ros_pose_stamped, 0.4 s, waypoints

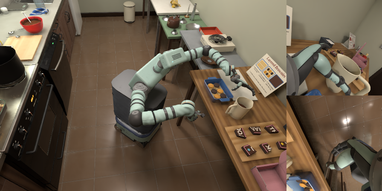R 571 -153 949, 29 89 -35, -11 -33 -94, 32, tips 13 17 104, 18 61 105, 3 62 106. L 752 160 1004, 33 -90 -28, -94 -34 -1, 81, tips 13 30 90, 17 -109 91, 3 -110 91. Base. Camera 636 -908 1858, -36 55 -75, 81 59 4
right_pose: {position: {x: 0.5711, y: -0.1528, z: 0.9493}, orientation: {x: -0.810, y: 0.130, z: -0.087, w: 0.565}}
right_gripper: {position: 0.0315}
right_thumb: {thumb_x: 0.0128, thumb_y: 0.0173, thumb_z: 0.1041}
right_index: {index_x: 0.0177, index_y: 0.0611, index_z: 0.1049}
right_middle: {middle_x: 0.0035, middle_y: 0.0618, middle_z: 0.1056}
left_pose: {position: {x: 0.7524, y: 0.1603, z: 1.0043}, orientation: {x: 0.654, y: -0.463, z: 0.491, w: 0.341}}
left_gripper: {position: 0.0806}
left_thumb: {thumb_x: 0.0128, thumb_y: 0.0301, thumb_z: 0.0900}
left_index: {index_x: 0.0174, index_y: -0.1089, index_z: 0.0907}
left_middle: {middle_x: 0.0031, middle_y: -0.1097, middle_z: 0.0914}
base: {forward: 0.0000, left: 0.0000, turn_left: 0.000}

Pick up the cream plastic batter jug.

right_pose: {position: {x: 0.5714, y: -0.1529, z: 0.9492}, orientation: {x: -0.810, y: 0.130, z: -0.087, w: 0.565}}
right_gripper: {position: 0.0318}
right_thumb: {thumb_x: 0.0122, thumb_y: 0.0170, thumb_z: 0.1041}
right_index: {index_x: 0.0177, index_y: 0.0618, index_z: 0.1048}
right_middle: {middle_x: 0.0035, middle_y: 0.0625, middle_z: 0.1051}
left_pose: {position: {x: 0.7524, y: 0.1585, z: 0.9734}, orientation: {x: 0.654, y: -0.463, z: 0.490, w: 0.342}}
left_thumb: {thumb_x: 0.0127, thumb_y: 0.0301, thumb_z: 0.0897}
left_index: {index_x: 0.0174, index_y: -0.1095, index_z: 0.0903}
left_middle: {middle_x: 0.0032, middle_y: -0.1099, middle_z: 0.0912}
